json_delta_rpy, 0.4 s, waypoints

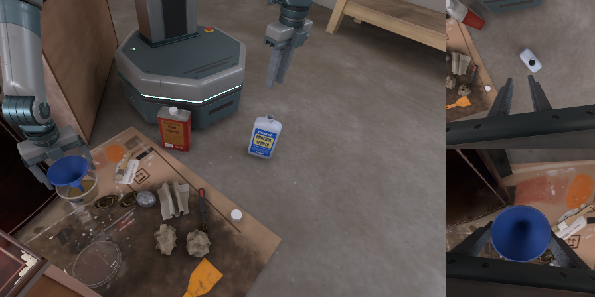R 276 -611 106, 0 0 -100, 0 100 0, 113. L 521 -19 372, 0 0 -100, 0 100 0, 34. Camera 880 -560 748, -47 47 -74, 64 77 8

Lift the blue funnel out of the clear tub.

{"right": {"position": {"x": -0.1, "y": -0.5, "z": 33.5}, "rotation": {"roll": 0.1, "pitch": 0.1, "yaw": 0.0}, "grip": 0.85}, "left": {"position": {"x": -8.0, "y": -14.4, "z": 1.2}, "rotation": {"roll": -2.9, "pitch": -5.3, "yaw": -4.6}}}
